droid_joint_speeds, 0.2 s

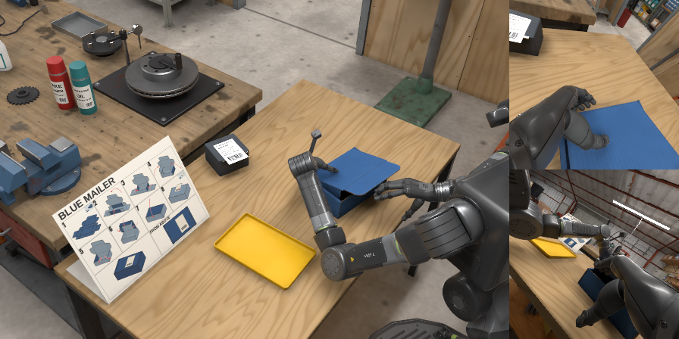R joints 53 39 -97 137 -24 -52 79, 310 53 894, 37 49 -79, 55 57 62, 96, tips 15 -12 123, 21 106 124, 4 106 125, -12 106 122, -27 101 104. L joints 36 18 -12 88 53 -80 48, 560 114 892, -15 -80 -58, -93 -8 36, 68, tips 17 -6 124, 21 -88 126, 4 -89 125, -13 -90 122, -27 -92 108. Torso joints 281. Base. Camera -438 1006 2093, 63 -39 -68, -52 -85 0

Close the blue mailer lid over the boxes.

[0.38, 0.31, 0.14, -0.23, 0.06, 1.47, 0.12, 0.00, 0.000, 0.000, 0.000, 0.000, 0.000, 0.000, 0.000, 0.000, 0.000, 0.000, 0.000, 0.000, 0.000, 0.000, 0.000, -0.13, 0.04, -0.04, 0.21, -0.14, 0.18, -0.12, 0.27, -0.005, 0.003, 0.000, 0.000, 0.000, 0.000, 0.000, 0.000, 0.000, 0.000, 0.000, 0.000, 0.000, 0.000, 0.000, 0.000, 0.000, 0.000, 0.00]
